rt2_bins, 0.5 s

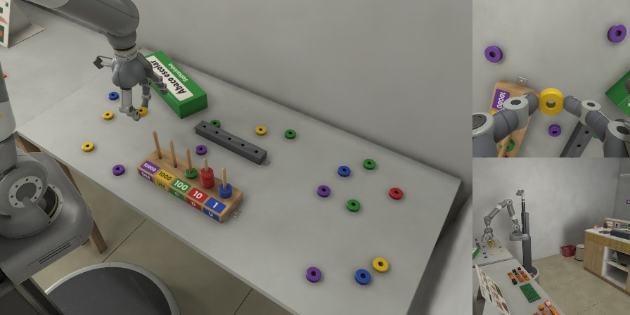R 435 166 152, 0 1 -100, 85 53 1, 29, tips 0 -28 176, 30 98 175, 0 25 177, -30 97 175. Base. Camera 94 -692 880, 43 53 -73, 77 -64 -2

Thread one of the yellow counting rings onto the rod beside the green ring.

0 127 43 151 128 128 85 231 128 129 128 128 127 128 128 127 128 128 126 129 128 128 128
